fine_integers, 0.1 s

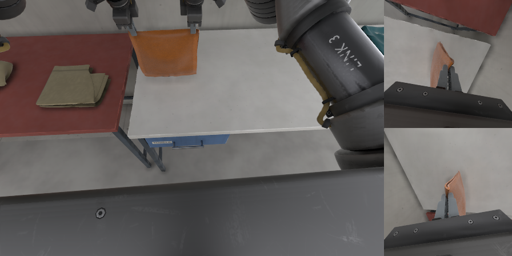R 745 -56 1078, 34 0 -94, -94 2 -34, 4. L 749 175 1078, 34 -1 -94, 94 -2 34, 4. Base. Camera 115 -5 1442, 47 -4 -88, -7 -100 0
74494,-5634,107840,-20097,20592,-3521,393,74929,17501,107766,20573,20090,3447,408,0,0,0

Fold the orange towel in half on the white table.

74611,-5624,108311,-20107,20567,-3711,0,75052,17600,108236,20520,20040,3521,0,14,0,-2
